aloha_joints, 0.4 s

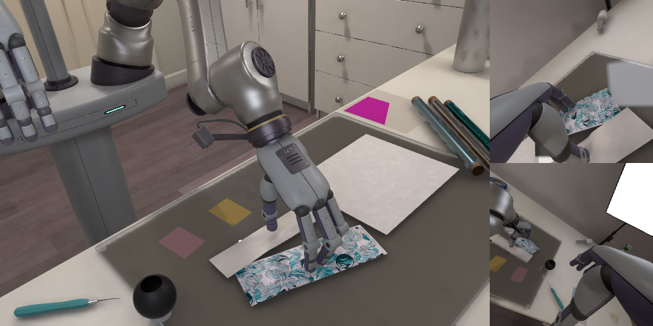R joints -24 23 111 -64 33 69, 557 -121 264, 0 0 -100, 100 0 0, 106, tips 16 -12 136, 28 115 137, 5 116 138, -18 116 134. L joints -8 66 70 -70 23 65, 753 134 32, -1 -1 -100, -100 -3 1, 80, tips 16 -2 137, 27 -98 139, 5 -100 138, -16 -93 134. Camera 1111 -147 474, -72 43 -55, 55 83 -8
[-0.139, 1.145, 1.218, -1.224, 0.405, 1.128, 0.76, 0.016, -0.002, 0.137, 0.027, -0.098, 0.139, 0.005, -0.100, 0.138, -0.016, -0.093, 0.134, -0.410, 0.400, 1.934, -1.121, 0.577, 1.198, 1.00, 0.016, -0.012, 0.136, 0.028, 0.115, 0.137, 0.005, 0.116, 0.138, -0.018, 0.116, 0.134]

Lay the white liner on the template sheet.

[-0.124, 1.041, 1.448, -1.533, 0.371, 1.451, 0.71, 0.017, -0.007, 0.137, 0.027, -0.097, 0.138, 0.005, -0.097, 0.137, -0.016, -0.094, 0.134, -0.410, 0.400, 1.933, -1.122, 0.577, 1.198, 1.00, 0.016, -0.012, 0.136, 0.028, 0.115, 0.137, 0.006, 0.116, 0.138, -0.018, 0.116, 0.134]
